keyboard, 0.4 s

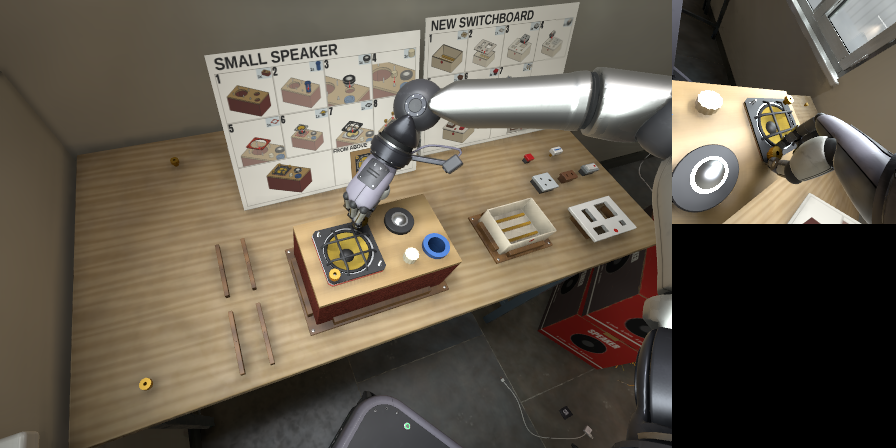R 92 487 309, 1 100 1, -67 2 -74, 4, tips 11 28 103, 14 52 105, 6 36 54, -8 35 49. Base. Camera 630, 8 85 52, 100 -9 0

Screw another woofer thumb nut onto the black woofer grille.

> f1 s2 e38 x4 thumb 1 -1 1 middle 0 1 -2
